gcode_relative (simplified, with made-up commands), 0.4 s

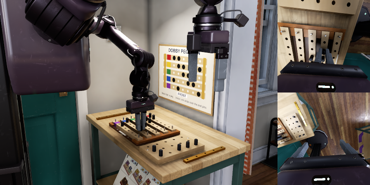R 399 -193 1131, 0 0 -100, 0 -100 0, 110. L 361 222 861, 0 0 -100, -97 -25 0, 12. Base. Camera 69 -727 1252, 28 93 -24, 96 -29 -1

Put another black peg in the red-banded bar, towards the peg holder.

T2 G91 G1 X0.1 Y-0.4 Z5.1 A0.0 B0.0 C0.0 S22.5
